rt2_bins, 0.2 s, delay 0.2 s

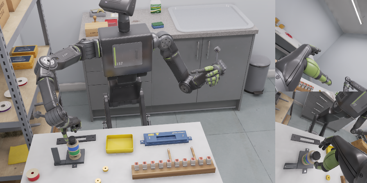R 470 -346 1011, 0 -1 -100, -87 49 0, 50, tips 15 14 124, 24 79 125, 6 80 125, -10 40 66, -22 39 60. L 431 293 1227, 24 -97 9, -92 -26 -29, 96, tips 15 12 123, 21 -106 124, 4 -106 125, -13 -107 122, -28 -104 102. Base. Camera 1606 -220 2023, -80 14 -58, 19 98 -3

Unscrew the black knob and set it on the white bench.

0 128 128 124 129 127 60 121 128 128 128 128 128 128 128 128 128 128 128 128 128 128 128 128 128 128 128 128 128 0 128 128 128 128 128 128 128 128 128 128 128 128 128 128 128 128 128 128
